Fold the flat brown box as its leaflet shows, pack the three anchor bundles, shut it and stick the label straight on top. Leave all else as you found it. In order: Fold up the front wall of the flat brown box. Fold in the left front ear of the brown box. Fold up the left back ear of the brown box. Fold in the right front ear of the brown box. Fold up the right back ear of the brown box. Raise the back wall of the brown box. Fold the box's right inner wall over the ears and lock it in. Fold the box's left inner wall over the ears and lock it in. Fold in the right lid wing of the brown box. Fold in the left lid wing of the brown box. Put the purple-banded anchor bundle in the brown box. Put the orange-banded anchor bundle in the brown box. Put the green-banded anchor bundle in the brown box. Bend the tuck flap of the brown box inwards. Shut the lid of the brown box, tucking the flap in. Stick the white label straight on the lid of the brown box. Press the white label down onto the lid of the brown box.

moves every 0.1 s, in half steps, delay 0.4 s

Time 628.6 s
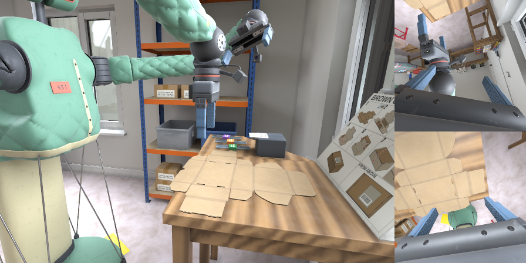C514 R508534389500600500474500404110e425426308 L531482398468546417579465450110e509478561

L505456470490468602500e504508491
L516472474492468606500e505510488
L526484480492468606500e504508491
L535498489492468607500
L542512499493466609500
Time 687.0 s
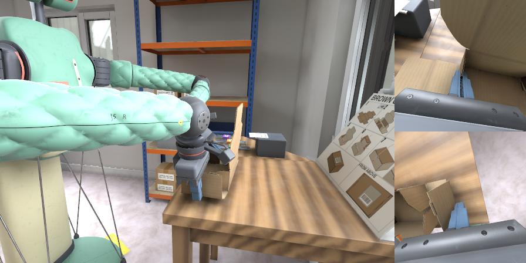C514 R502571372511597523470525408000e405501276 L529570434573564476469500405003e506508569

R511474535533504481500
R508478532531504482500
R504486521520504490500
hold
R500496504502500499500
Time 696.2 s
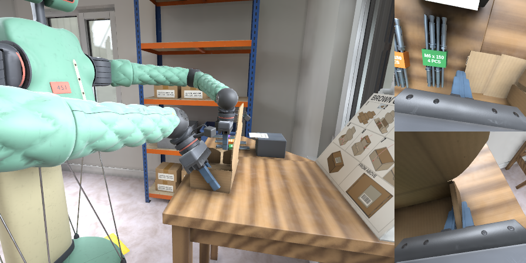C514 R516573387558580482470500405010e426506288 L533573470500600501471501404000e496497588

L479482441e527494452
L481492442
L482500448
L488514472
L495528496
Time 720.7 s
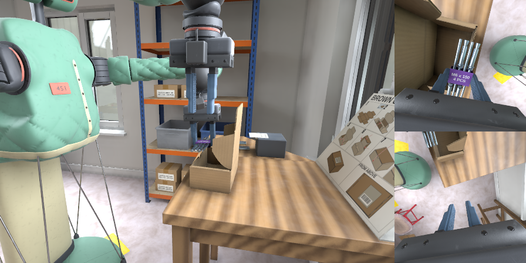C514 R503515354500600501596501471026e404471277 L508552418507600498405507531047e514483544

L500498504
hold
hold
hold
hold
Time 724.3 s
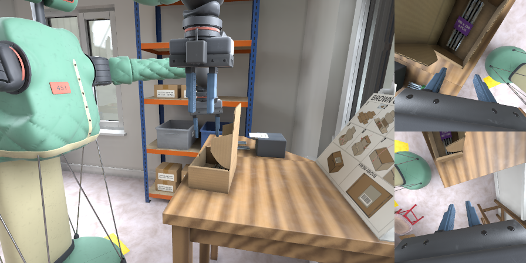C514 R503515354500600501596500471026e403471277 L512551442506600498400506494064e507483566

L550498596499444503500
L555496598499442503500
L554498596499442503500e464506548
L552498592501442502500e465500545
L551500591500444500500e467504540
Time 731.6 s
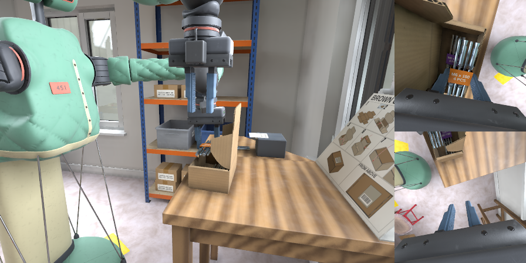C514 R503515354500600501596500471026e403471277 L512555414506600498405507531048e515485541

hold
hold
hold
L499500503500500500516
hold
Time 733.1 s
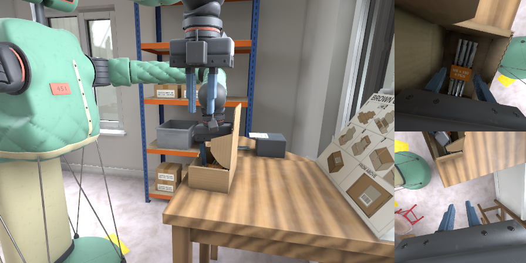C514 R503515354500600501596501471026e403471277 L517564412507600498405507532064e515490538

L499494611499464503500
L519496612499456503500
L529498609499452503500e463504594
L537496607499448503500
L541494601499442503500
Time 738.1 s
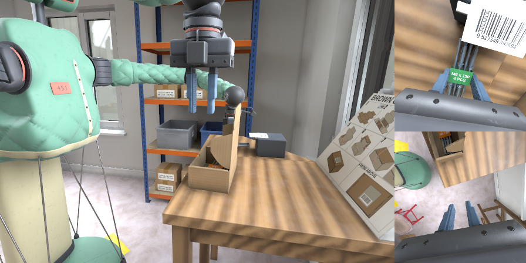C514 R503515355500600501596501471026e403471277 L542570483500600500482500402047e491493596

L448474460501560497500e519492472
L442492458501564497500e519498472
L441498461501564497500
L442498458502564499500
L445494450503566496500
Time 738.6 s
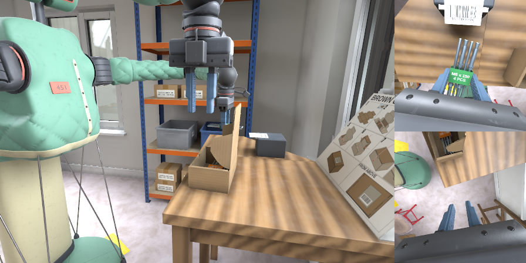C514 R503515354500600501596501471026e403471277 L532550478502600500456501410047e490485598

L449498436503566496500e538498442
L453500418502564499500e546496424
L460500401502562499500e553500403
L469502388501558497500e555506393
L478500383499552498500e550502384
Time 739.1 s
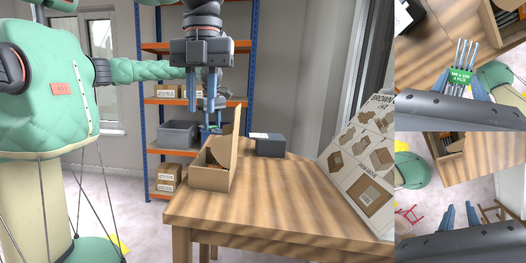C514 R503515355500600501596501471026e403471277 L517550466505600500412504453047e495484591

L481498381499550498500e546500375
L484498391501544497500
L486498408499536498500
L491500439499524498500
L496496475499510498500
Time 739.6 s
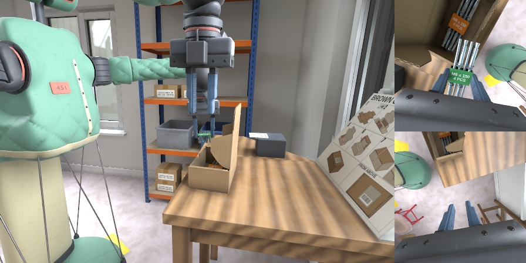C514 R503516354500600501596501471026e403471277 L509551436505600499400506508047e508483566

hold
hold
hold
hold
L525510483
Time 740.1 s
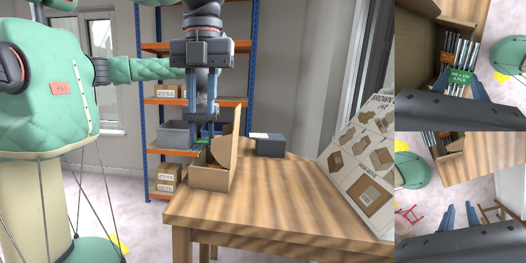C514 R503515354500600501596501471026e404471277 L506552418506600498405507531047e514483545

L548526466500502500500e509522461
L547546469e508530464
L533558481e506536472
L519556493e504538478
L508538498
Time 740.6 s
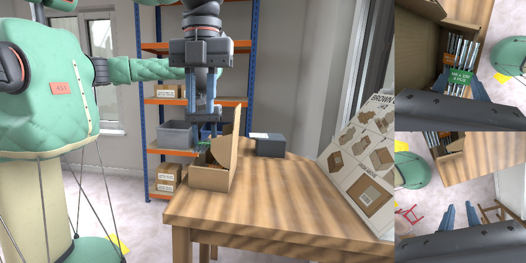C514 R502515354500600501596500471026e403471277 L510554416506600498405507531047e514484543

L499522503
hold
hold
hold
L499500503500500500516
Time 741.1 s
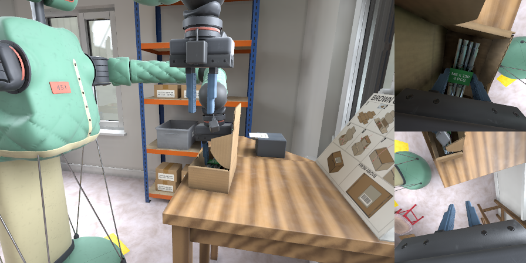C514 R503515354500600501596501471026e403470277 L517567412506600498405507531048e516491538

hold
hold
hold
L498492501
L498464501
L494436505
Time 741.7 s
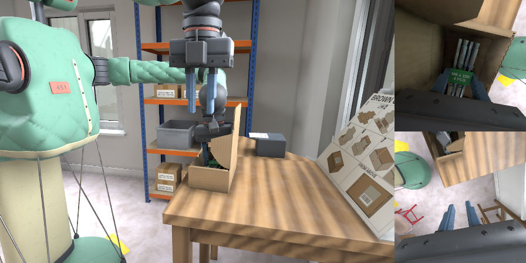C514 R503515354500600501596501471026e403471277 L517567412506600498405506531050e516491537

L481424516e497468513
L467428533e494466528
L455456557498500496500e489480553
L452482581498500492500e483492576
L477492600496498484500e475500592
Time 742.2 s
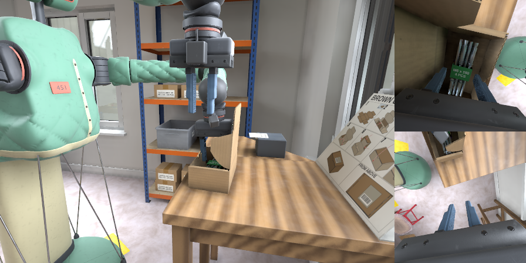C514 R503515354500600501596501471026e403471277 L517561412506600498405507531064e515488538

R502496508 L507494605493496477500e466500605
R513496529 L525494609492496472500e459500616
R528494555 L535492603492498472500e453506610
R542492577499502503500 L551490600492498471500e448508608
R549492590 L563488591493496470500e449510594
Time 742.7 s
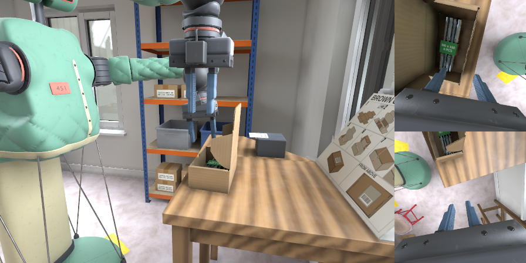C514 R503515354500600501596500471026e403471277 L508551429514599496406514531064e511482556

R550490593501500502500 L575486580492496468500e451514584
R550490593502500504500 L584484571492496468500e454518571
R551490593 L589482564492496468500e458516558
R550492591501502502500e587494572 L597482560491496466500e460520552
R548488588e581490573 L598480559489496465500e466520547
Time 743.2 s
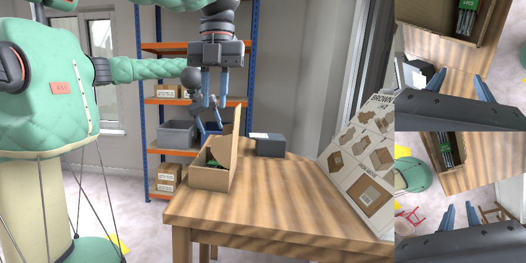C514 R512514370498600500595502470026e419468285 L520549457540591489413542526064e497482587

R542492582e572496569 L589486555491496464500
R534494566503500501500e557502558 L564508541489498456500
R523492544 L533528521488498450500
R511496521 L509536509490498454500
R502498504 L495530498493500465500
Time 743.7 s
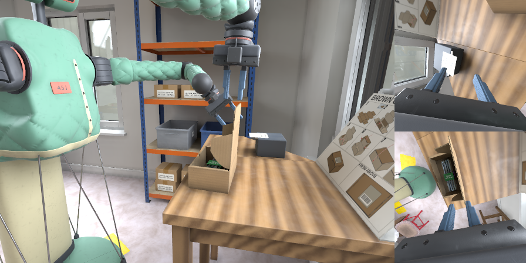C514 R526512395495600501595505469026e441464303 L545545475566573483429568518064e483486606

L493516495496502479500
hold
L497498499
hold
hold
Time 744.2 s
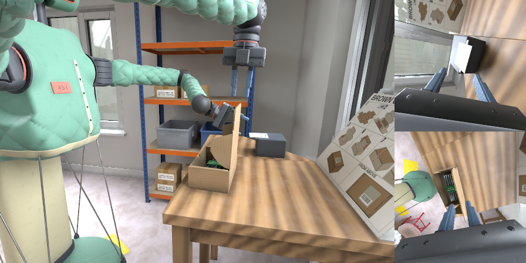C514 R532512407495600502595506469026e449463312 L555552482589541480460591509064e478499612

L497498499
hold
R496496497 L496498497
hold
hold
hold
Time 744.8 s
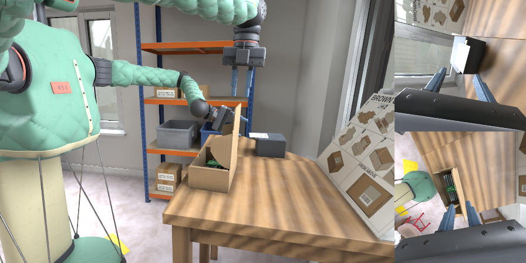C514 R532512407495600502595505469026e450463312 L555553482590537479464593509064e477500612

R496522500
R496548500
R495564498499500498500
R495566498e511534503
R494558501
R494540501
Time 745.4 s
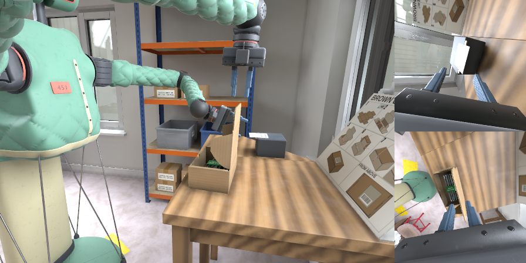C514 R532513407495600502595505469026e450464312 L555553481590537479464593509064e478500612

R496520500
hold
hold
hold
hold
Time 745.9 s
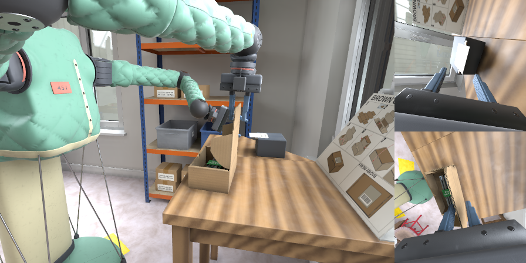C514 R531530407496600502595505469026e450472311 L555553481590538479464593509064e478500612

R497498499499500498474
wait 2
R496496497
R495496498499500494500
R493496499495500482500
R489496501492500471500 L496496497
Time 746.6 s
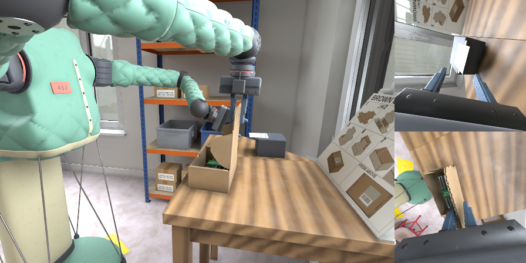C514 R531531407496600501595504469006e450472311 L555553481590538479464593509064e478500612

R486496503488500459500e485482488
R486498503483500450500
R484498504483500446500
R484498504483498446500
R486500503483498446500
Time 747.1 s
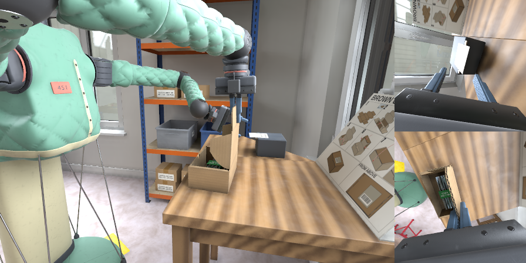C514 R530531407509600497595491469003e448471308 L555553481590538479464593509064e478500612

R486500503482500444500
R486500503482500444500e512510510
R485502501482500444500e516514514
R486500503482500444500
R486500503482500444500
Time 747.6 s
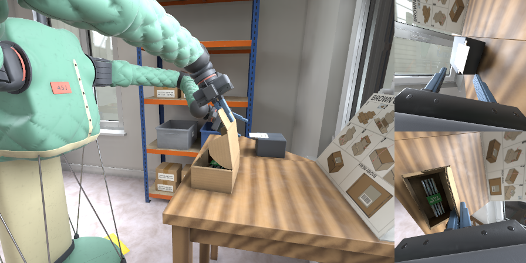C514 R527531409554582483578443475003e444467305 L555553481590537479464593509064e478500612

R486502503482500444500
R488504502481500447500e536530531
R488504502482500444500e540526538
R488504502482500444500
R490506503481500447500e532558531
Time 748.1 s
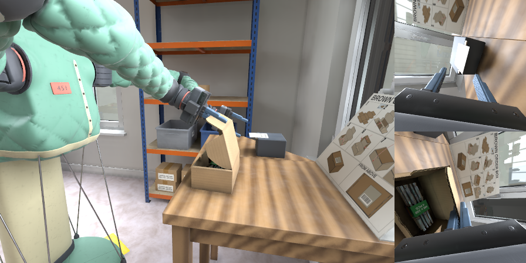C514 R523532410587540472538408487003e448471308 L555553481590538479464593509064e478501612

R492502502487500462500e517562516
R495500498494502480500e508540507
hold
hold
R497496499500500500500
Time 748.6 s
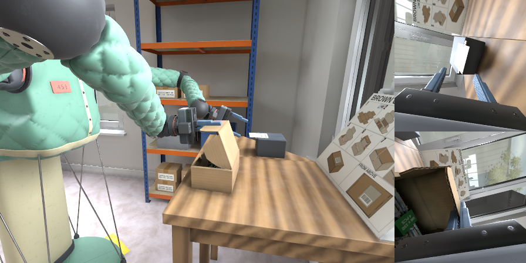C514 R520534411595488470489401503003e457480317 L555553481590538479464593509064e478500612

hold
hold
hold
hold
hold
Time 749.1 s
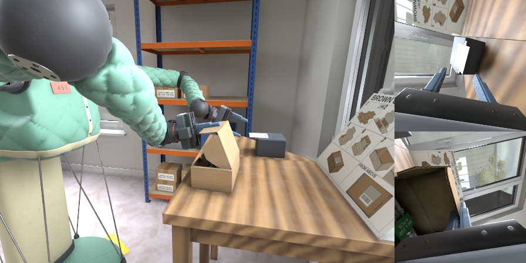C514 R520534411593480470481402506003e458484317 L555553481590537479464593509064e478500612

hold
R496496502499500498535
hold
R497498499
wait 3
R496492500504500512500e489512483
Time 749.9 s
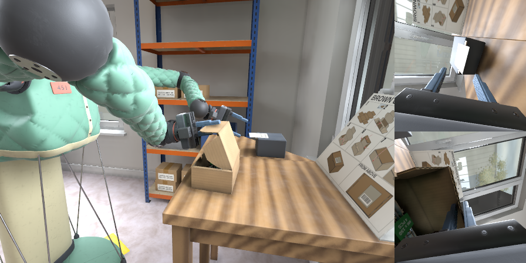C514 R520534411593480470481402506026e458484318 L555553481590538479464593509064e478500612

R491482500510500533500e473508465
R485474501517500550500e466492461
R476464506520500560500e466476464
R471456508522500565500e466464464
R484458504521500566500e467462467
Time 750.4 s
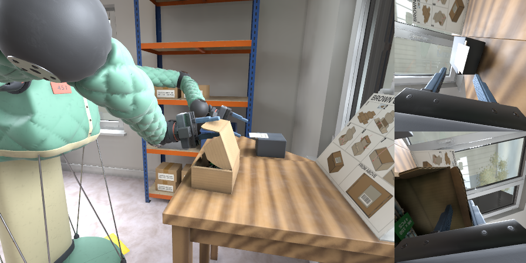C514 R520534411594483470484401505038e457485316 L555553481590538479464593509064e478500612

R501460497521500566500e471466474
R508462494521500568500e476472479
R514466493523500567500e485478488
R522476491523500571500e498490501
R527482491523500576500e514504513
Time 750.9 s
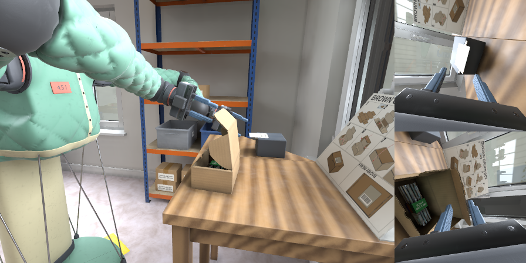C514 R515525413587540472539409488038e447477306 L555553481590537479464593509064e478500612

R528494490527500583500e529522526
R527508491529500586500e541536535
R514510493520500557500
R501502497508500520500
R493496499
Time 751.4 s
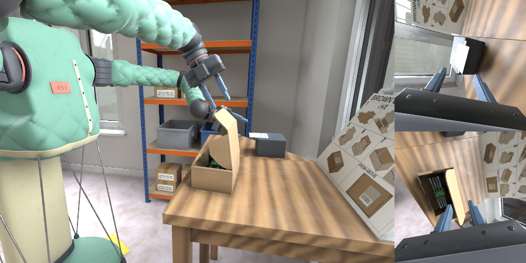C514 R521517411541590486586457473038e444471304 L555553481590538479464593509064e478500612

hold
hold
R499500498
R501502497
R501502497
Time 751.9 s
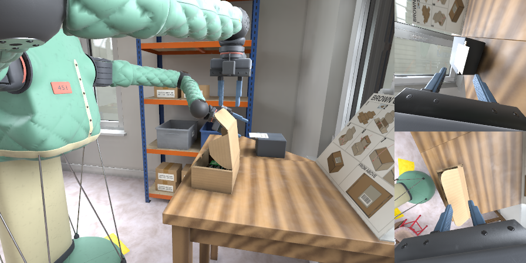C514 R525518409500600501595501470038e449476308 L555553481590538479464593509064e478500612

hold
hold
R509504495502500508500
R519514493504498516500
R513530495506498520500
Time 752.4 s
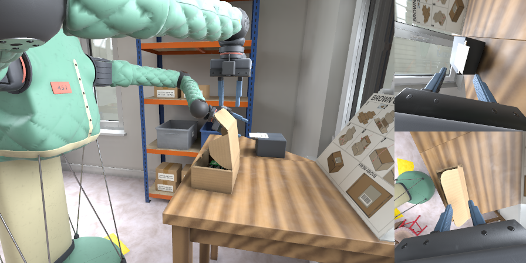C514 R526519409500600500595500470038e449476309 L555553481590538479464593509064e478500612

R502542499507500521500
R493546499506500517500
R491542500504500512500e509530509
R491544500502500508500
R491544500501500502500
